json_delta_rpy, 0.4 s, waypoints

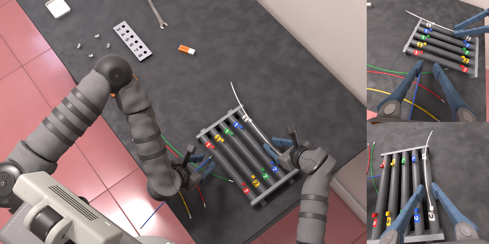R 630 -184 51, 21 64 -74, 95 -31 0, 19. L 444 -44 88, 67 -8 -74, -12 -99 0, 29. Camera 39 -349 1539, 30 28 -91, 58 -81 -6

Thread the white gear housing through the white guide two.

{"right": {"position": {"x": 2.1, "y": 9.8, "z": 0.4}, "rotation": {"roll": 0.0, "pitch": -0.1, "yaw": -0.1}, "grip": 0.00}, "left": {"position": {"x": 0.0, "y": 0.1, "z": 0.0}}}
